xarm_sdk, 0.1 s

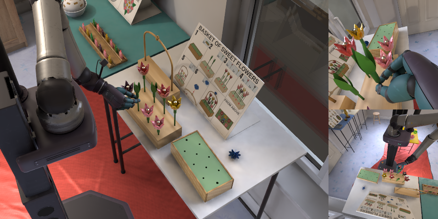R 369 171 943, 82 0 -57, 0 -100 0, 0, tips 15 39 124, 16 56 126, 6 44 69, -10 41 61, -21 40 55. Base. Camera 10 -904 2284, 26 57 -78, 91 -41 0
arm.set_servo_cartesian([369.4, 170.7, 943.3, -179.6, -55.0, -0.2])
arm.set_gripper_position(0)
arm.move_thumb(15.0, 38.8, 124.2)
arm.move_index(16.5, 56.1, 125.8)
arm.move_middle(6.4, 43.7, 69.0)
arm.move_ring(-9.9, 40.9, 61.3)
arm.move_little(-21.4, 40.2, 55.5)
base.move(0.0, 0.0, 0.0)

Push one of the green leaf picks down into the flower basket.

arm.set_servo_cartesian([355.2, 160.1, 997.8, -179.7, -55.0, -3.1])
arm.move_thumb(15.9, 43.4, 123.4)
arm.move_index(16.9, 52.7, 123.7)
arm.move_middle(6.4, 43.7, 68.8)
arm.move_ring(-10.0, 41.1, 61.7)
arm.move_little(-21.1, 40.2, 55.4)
base.move(-0.1, 0.0, 0.0)
